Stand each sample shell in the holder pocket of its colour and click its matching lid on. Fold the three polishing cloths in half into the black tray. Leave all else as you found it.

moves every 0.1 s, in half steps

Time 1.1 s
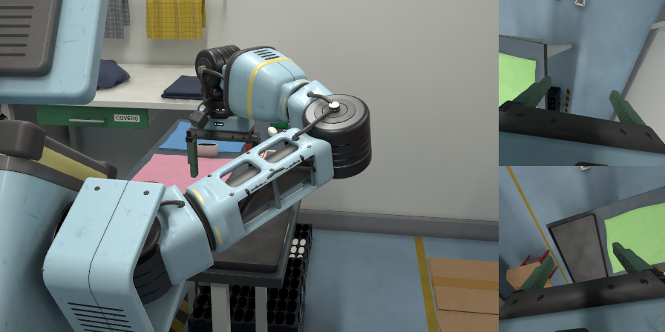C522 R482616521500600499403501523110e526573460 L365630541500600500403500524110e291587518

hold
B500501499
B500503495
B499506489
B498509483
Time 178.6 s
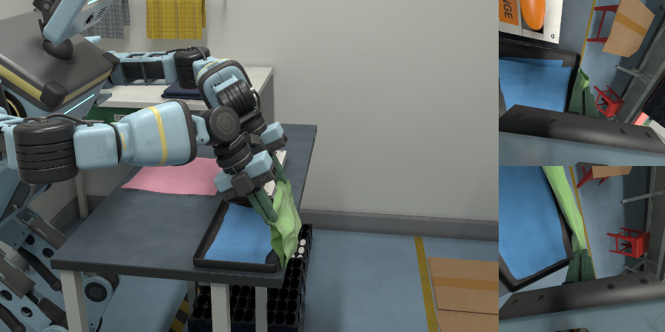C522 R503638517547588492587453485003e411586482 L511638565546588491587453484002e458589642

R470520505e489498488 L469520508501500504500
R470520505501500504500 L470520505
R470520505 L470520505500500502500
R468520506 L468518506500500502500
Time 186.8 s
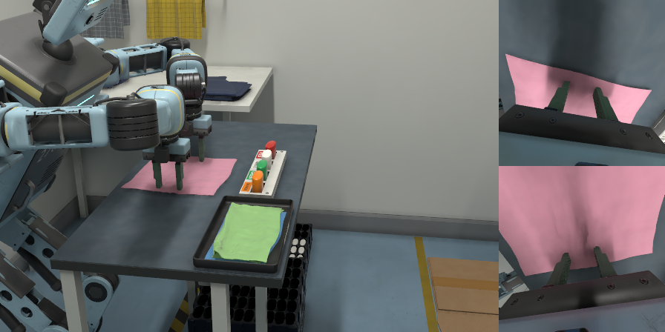C522 R441659606500600500598500479045e438590531 L453658655501600500598499480045e435598730

hold
R502506500500500500495 L500506500500500502494
hold
R502506500500500500494 L500504500500500500495
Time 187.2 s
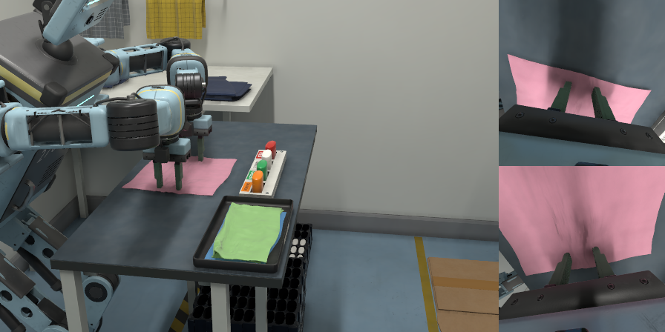C522 R441659606500600500598500479040e438590531 L453658654500600500598500480039e435598730

hold
R502504500500500498494 L500506500500500500494
hold
R502506500500500500495 L500506500500500502495
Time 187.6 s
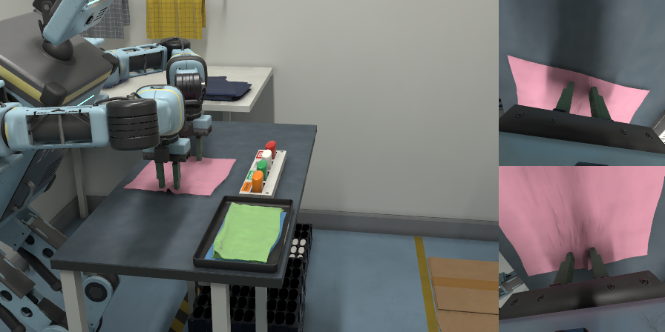C522 R441659606500600500598500479025e438590531 L453658654501600500598499480025e435598730

L500504500
R502506500500500500494 L500504500500500500494
L500506500
R501504498500500500495 L500506500500500500495
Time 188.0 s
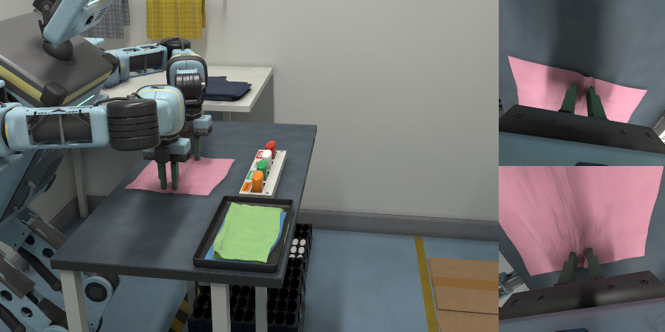C522 R441659606500600500598500479019e438590531 L453658654501600501598499479019e435598730

hold
R502506500500500500495 L500504500500500502495
hold
R502506500500500498497 L500506500500500500497
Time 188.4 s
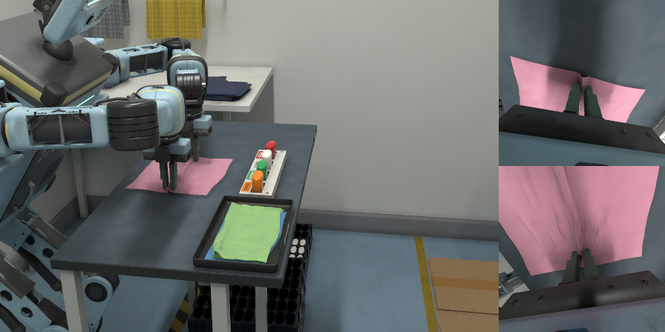C522 R441659606500600500598500479010e438590531 L453658654500600501598500479010e435598729

hold
R500506498500500500495 L498506500498500500495
hold
L500504502500500502500
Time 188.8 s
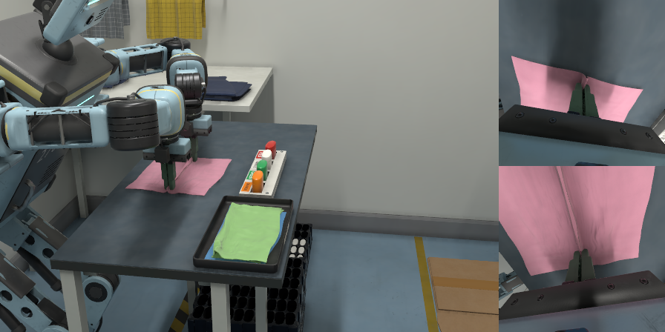C522 R441659606500600500598500479002e438590531 L453658654501600500598499479002e435598730

hold
L500506500
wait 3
R501496498 L500498502
R501486498 L500488502
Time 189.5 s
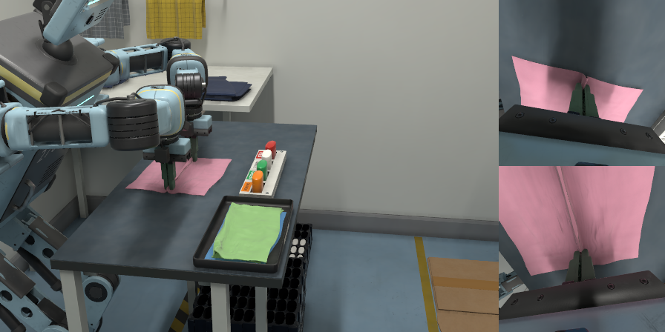C522 R441659606500600500598500479002e438590530 L453658654500600500598500479002e435598730

R502474500 L502474500
R502464500 L502464500
R502456500 L502456501
R501450498 L502452501
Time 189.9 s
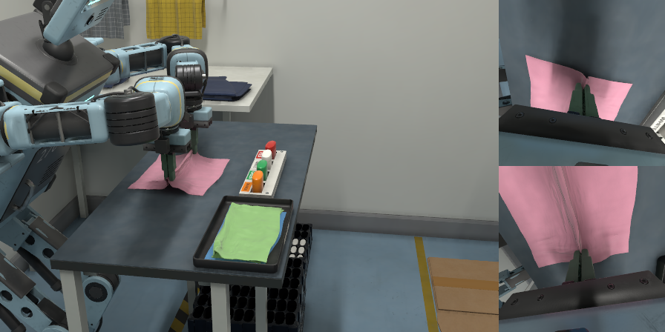C522 R442652606500600500598500479002e437586530 L454651654500600500598500479002e435596730

R502450500 L502452501
R502450500 L504452499
R502450500 L504452499e503474495
R504450499 L504452501
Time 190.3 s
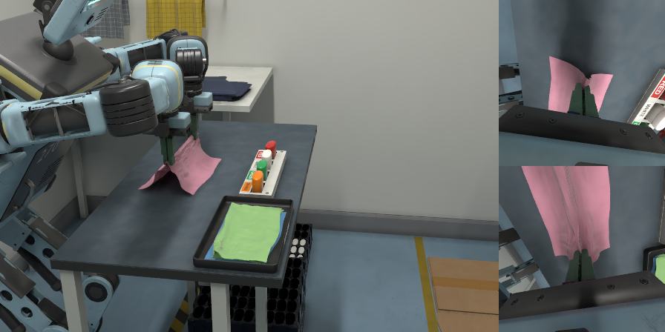C522 R442641606500600500598500479002e436581529 L454640654500600500598500479002e435591729

R504450499 L502452501
R502452500 L502452500
R501450498 L504450499
R501450498 L504452499
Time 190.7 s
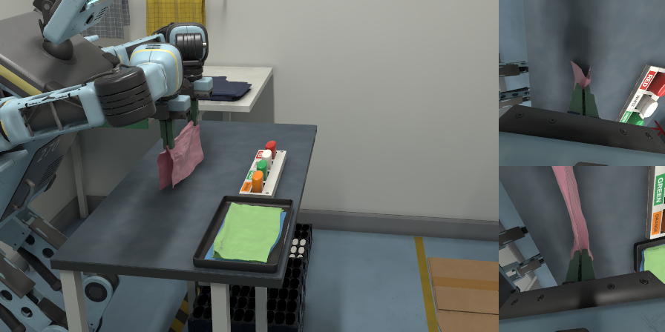C522 R443630606500600500598500479002e435575529 L455630654500600500598500479002e435587729

R502452491e490470494 L504454493
R501458481 L502460483
R502472467 L500472469501498498500
R501486454500500498500 L500486459
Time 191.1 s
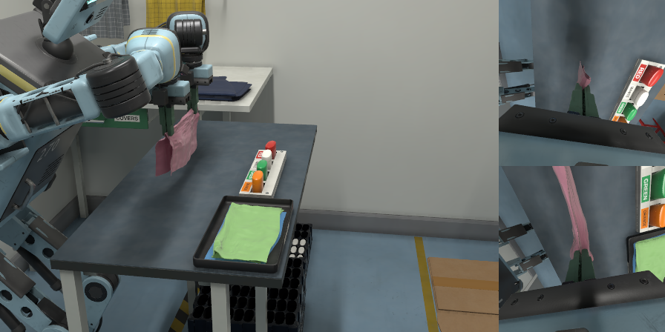C522 R443622602500600500598500479002e433571526 L455621650500600500598500480002e439583725

R500494451 L500494452500500498500e529482460
R500498449498498499500 L500498451500500498500
R500500449498498499500 L498500451
R500500449 L500502451500500498500
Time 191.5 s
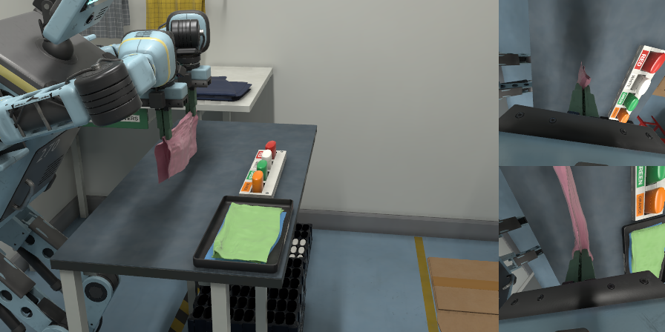C522 R443621591502600500598498480002e430571516 L455620640502600500598498480002e445580716

R500500449500500498500 L500502451
R500500449 L498500451500498498500
R500500449498500499500e477498456 L498500451500498498500
R500500449498500499500 L500500451499500496500e520488456
